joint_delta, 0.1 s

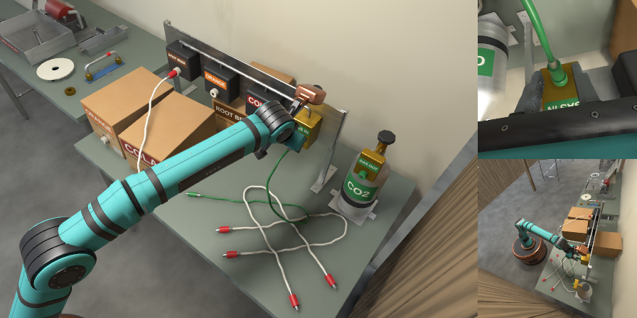R joints 10 28 59 10 60 -18, 1040 -141 1030, 56 5 -82, -9 100 0, 40. Base. Camera 434 -512 1800, 45 44 -78, 71 -70 1

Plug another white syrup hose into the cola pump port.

R506475514509511478500 B500500500
